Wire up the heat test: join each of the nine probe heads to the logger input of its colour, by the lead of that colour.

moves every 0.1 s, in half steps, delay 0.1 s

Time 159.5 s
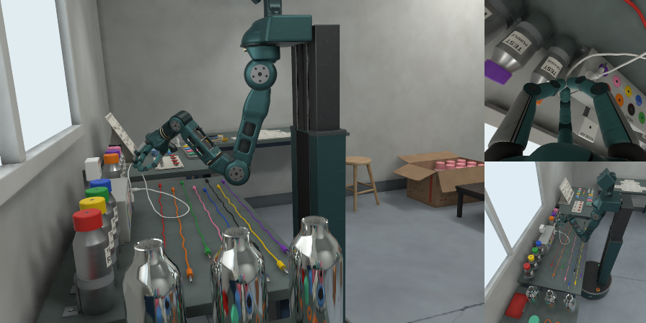C512 R404568605433574492529516406004t500492652i510506653m491505652e490577588

R503430514515496493500
R503436516513498495500
R502442520511498495500
R503450522509496496500
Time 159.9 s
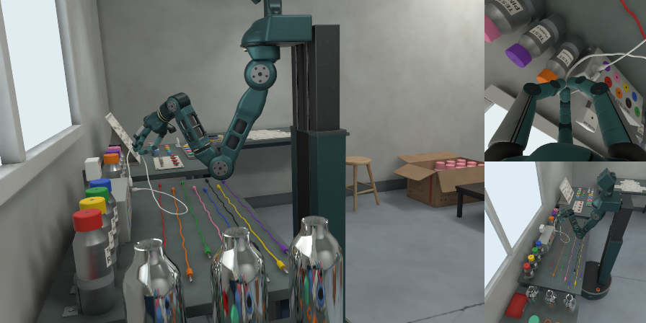C512 R405554608437577499532525409004t500492652i510506653m491505652e477571590

R503458522507494496500
R504468518505496497500
R501480512504498499500
R499488506
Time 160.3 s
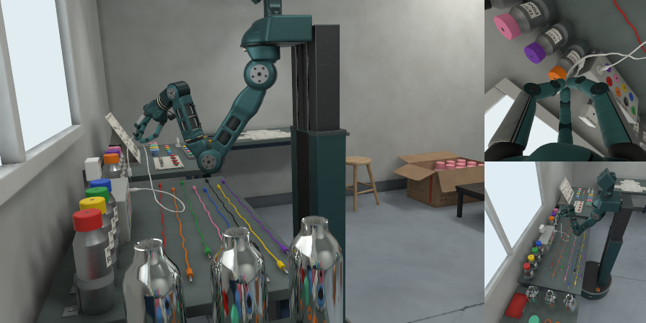C512 R406546612439579501536528411004t500492652i510506653m491505652e471567593

R500494502502500500500
hold
hold
hold
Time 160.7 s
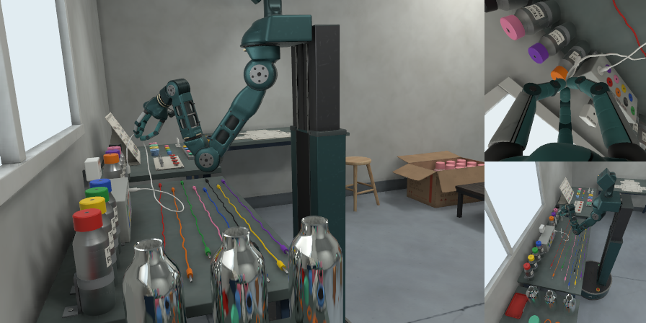C512 R406545613439579501536529411004t500492652i510506652m491505652e470566593

hold
hold
hold
hold
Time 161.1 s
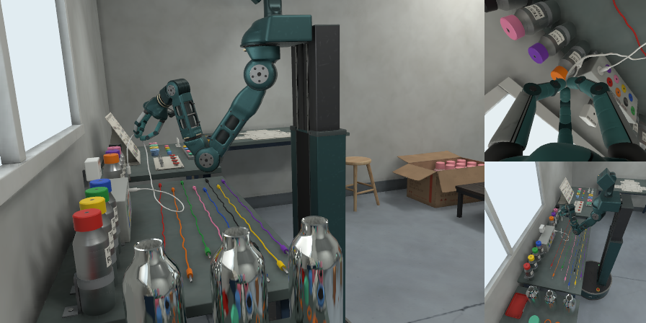C512 R406545613439579501536529411004t500492652i510506652m491505652e470566593

hold
hold
hold
hold
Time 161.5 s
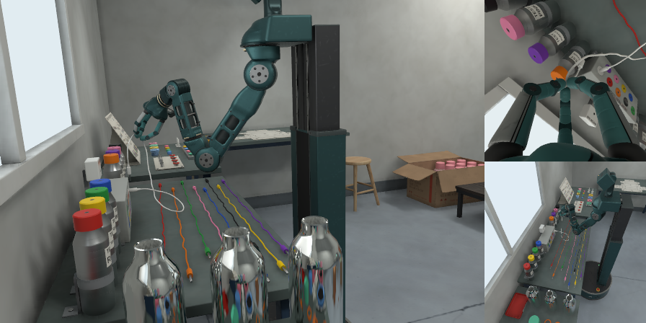C512 R406545613439579501536529411004t500492652i510506652m491505652e470566593

hold
hold
hold
hold
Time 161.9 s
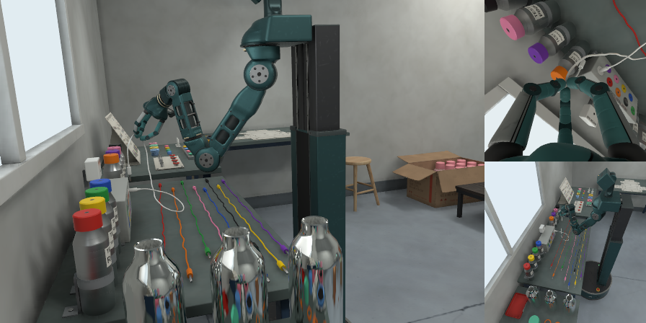C512 R406545613439579501536529411004t500492652i510506652m491505652e470566593

R503502512498502498500
R507504523493504497500
R511510541487508495500
R512516555484512493500
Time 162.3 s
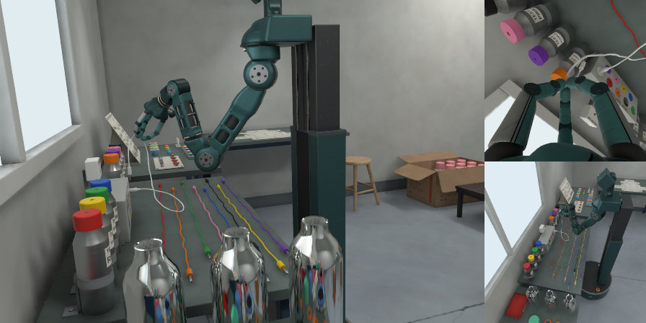C512 R407546616440580500534526410003t500492652i510506652m491505652e470566597

R513522567480518492500
R510526576477522491500
R507532580473524488500
R502538584471528488500
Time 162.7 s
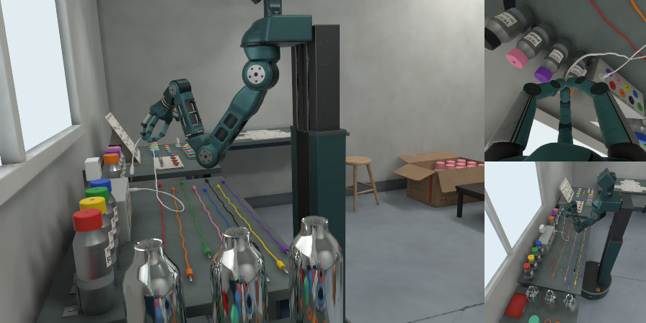C512 R409551631445583495523509403003t500492652i510506652m491505652e471564607

R500544584471530488500
R497548579475530487500
R494544559479528488500
R492540539485526489500
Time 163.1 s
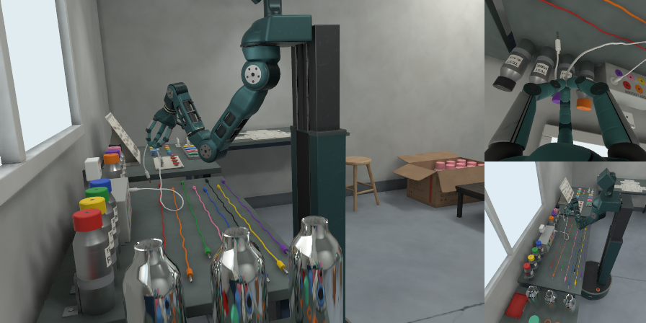C512 R410560646450586488504489401003t500492652i510506652m491505652e472562615

R493536526490524492500
R494530518492520493500
R496526511495514495500
R499522504497510497500
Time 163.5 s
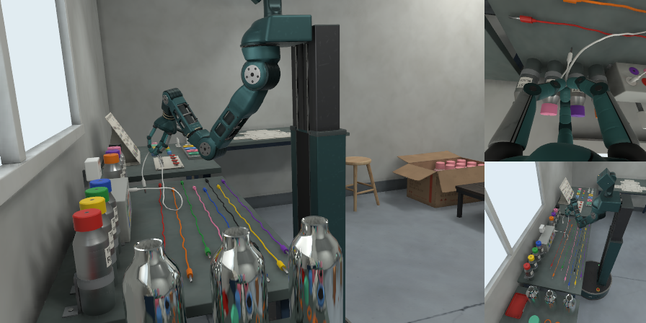C512 R408568653454588488485479404003t500492652i510506652m491505652e472560617

R502522489498506498500
R503520475498504498500
R507518458500504500500
R509520447500504500500
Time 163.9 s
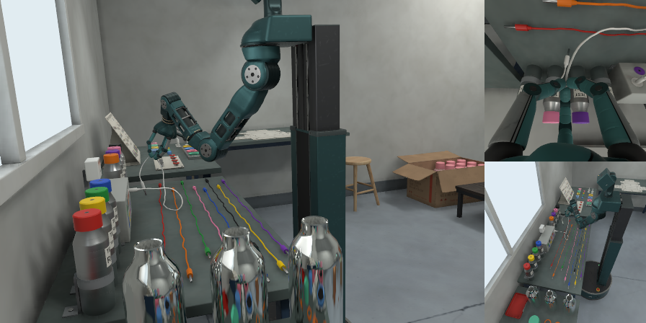C512 R409573650454588488480477405003t500492652i510506652m491505652e473563613

R508524443498504498500
R508528443
R508534443498502498500
R508540443498504500500
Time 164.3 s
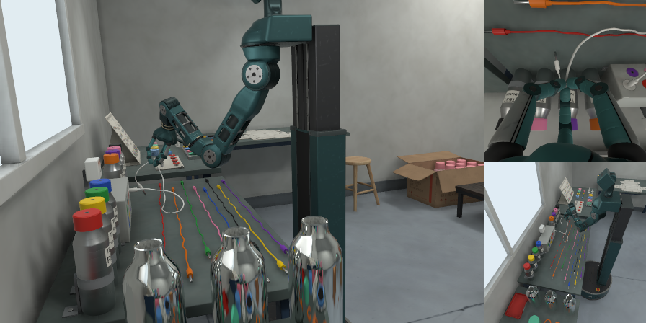C512 R410577639454588489478477405003t500492652i510506652m491505652e476567607

R507544447498504500500
R508546451
R507548456
R503550458
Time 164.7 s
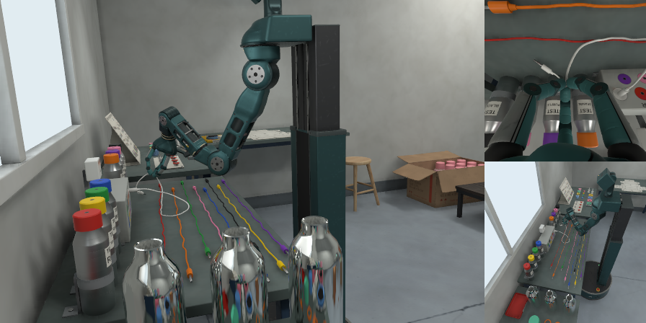C512 R412588626454588489476476406003t500492652i510506652m491505652e484573598

R502550465
R504550471
R503546475
R502542481
